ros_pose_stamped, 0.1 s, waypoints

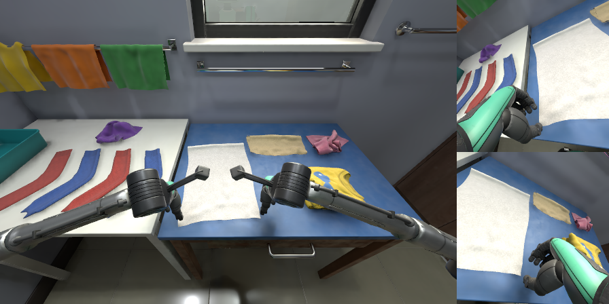R 412 -106 811, -13 12 -98, 94 -29 -16, 28, tips 15 25 124, 21 68 125, 4 69 125, -12 69 122, -28 71 109. L 393 143 814, -12 -14 -98, -88 -45 17, 28, tips 15 -25 124, 21 -69 125, 4 -69 125, -13 -68 122, -28 -71 110. Base. Head 0 33. Camera 164 0 1257, 73 0 -68, 0 -100 0
right_pose: {position: {x: 0.4119, y: -0.1055, z: 0.8114}, orientation: {x: -0.803, y: -0.589, z: 0.018, w: 0.088}}
right_gripper: {position: 0.0284}
right_thumb: {thumb_x: 0.0150, thumb_y: 0.0251, thumb_z: 0.1243}
right_index: {index_x: 0.0208, index_y: 0.0683, index_z: 0.1252}
right_middle: {middle_x: 0.0040, middle_y: 0.0688, middle_z: 0.1250}
right_ring: {ring_x: -0.0124, ring_y: 0.0686, ring_z: 0.1215}
right_little: {little_x: -0.0278, little_y: 0.0708, little_z: 0.1094}
left_pose: {position: {x: 0.3934, y: 0.1433, z: 0.8136}, orientation: {x: 0.851, y: -0.517, z: -0.016, w: 0.090}}
left_gripper: {position: 0.0283}
left_thumb: {thumb_x: 0.0150, thumb_y: -0.0254, thumb_z: 0.1243}
left_index: {index_x: 0.0209, index_y: -0.0688, index_z: 0.1248}
left_middle: {middle_x: 0.0040, middle_y: -0.0686, middle_z: 0.1253}
left_ring: {ring_x: -0.0126, ring_y: -0.0684, ring_z: 0.1217}
left_little: {little_x: -0.0279, little_y: -0.0712, little_z: 0.1095}
base: {forward: 0.0000, left: 0.0000, turn_left: 0.000}
head: {pan: -0.001, tilt: 0.577}

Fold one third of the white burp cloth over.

right_pose: {position: {x: 0.4116, y: -0.1025, z: 0.8091}, orientation: {x: -0.784, y: -0.616, z: 0.016, w: 0.075}}
right_gripper: {position: 0.0292}
right_thumb: {thumb_x: 0.0150, thumb_y: 0.0252, thumb_z: 0.1243}
right_index: {index_x: 0.0210, index_y: 0.0684, index_z: 0.1249}
right_middle: {middle_x: 0.0039, middle_y: 0.0690, middle_z: 0.1251}
right_little: {little_x: -0.0278, little_y: 0.0709, little_z: 0.1093}
left_pose: {position: {x: 0.3916, y: 0.1411, z: 0.8102}, orientation: {x: 0.834, y: -0.546, z: -0.016, w: 0.073}}
left_gripper: {position: 0.0284}
left_thumb: {thumb_x: 0.0149, thumb_y: -0.0246, thumb_z: 0.1242}
left_index: {index_x: 0.0209, index_y: -0.0687, index_z: 0.1248}
left_middle: {middle_x: 0.0041, middle_y: -0.0685, middle_z: 0.1254}
left_little: {little_x: -0.0281, little_y: -0.0715, little_z: 0.1097}
base: {forward: -0.0003, left: 0.0001, turn_left: 0.000}
head: {pan: -0.006, tilt: 0.577}
